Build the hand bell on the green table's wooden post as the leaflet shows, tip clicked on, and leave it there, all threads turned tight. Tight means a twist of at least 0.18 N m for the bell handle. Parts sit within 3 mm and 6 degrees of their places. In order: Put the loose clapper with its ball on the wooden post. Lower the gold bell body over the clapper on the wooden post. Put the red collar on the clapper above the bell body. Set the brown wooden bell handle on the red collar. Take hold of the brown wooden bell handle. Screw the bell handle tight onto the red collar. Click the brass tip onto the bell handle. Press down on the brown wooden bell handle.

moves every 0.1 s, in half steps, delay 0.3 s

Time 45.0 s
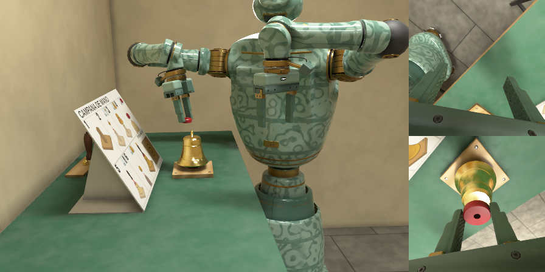C514 R487562549520597489549500587036e440510618 L546551487500600501414501449080e618500494

R506518499
R501514502
R501512502
R501518502
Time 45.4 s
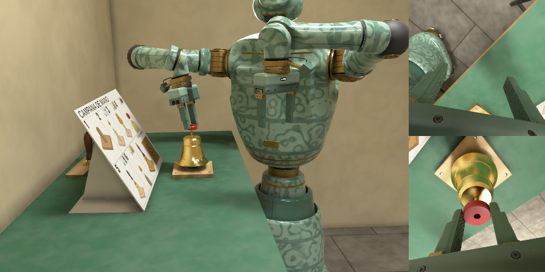C514 R491567546520597490549499587036e441512613 L546551487500600501414501449080e618500494

R501522502
R500520500
R500516500
hold
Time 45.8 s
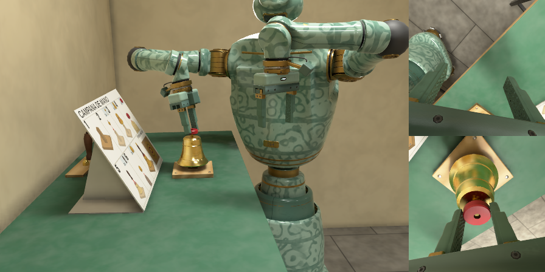C514 R491571546520597490549499587036e441514612 L546551487500600501414501449080e618500494

hold
hold
R501502502500500500518
hold
hold
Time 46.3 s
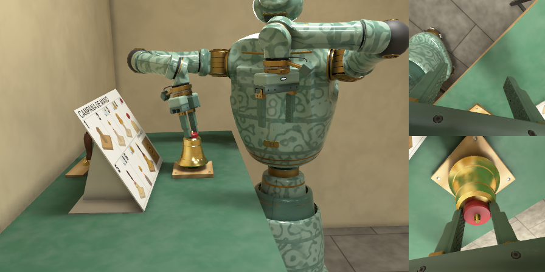C514 R491573546520597490549499587036e441515612 L546551487500600501414501449080e618500494

R500500500
R500488500
R500468500
R496454502
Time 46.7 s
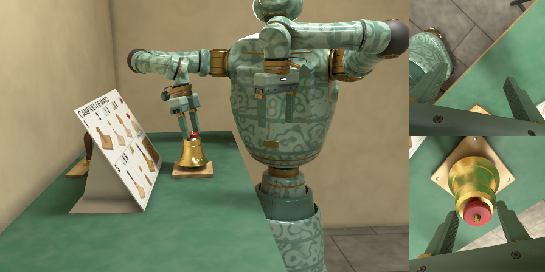C514 R491573546520597490549499587054e441515612 L546551487500600501414501449080e618500494

R488456503
R470458508
R444452514500502500500
R426444521503506501503
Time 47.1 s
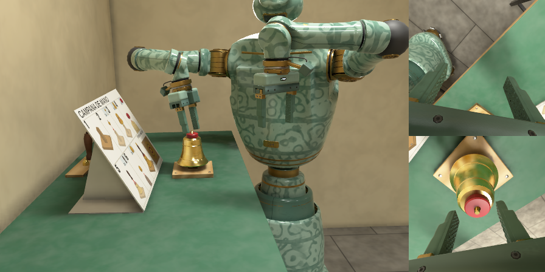C514 R491568546520597490549499587054e441513613 L546551487500600501414501449080e618500494

R419438526504510500500
R417438530505516502500
R417438534506520504500
R417440536509524505500
